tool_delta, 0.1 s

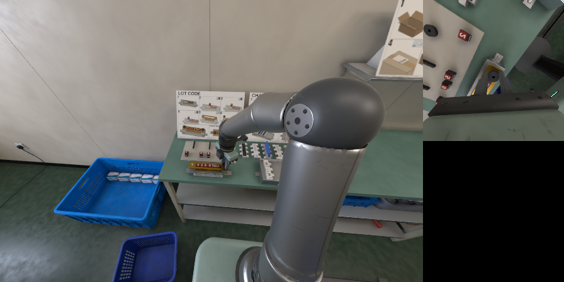R 67 571 416, 0 100 0, 51 0 -86, 24. Camera 652, 0 70 71, 100 0 0

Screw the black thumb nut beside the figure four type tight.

R500500500500500559476
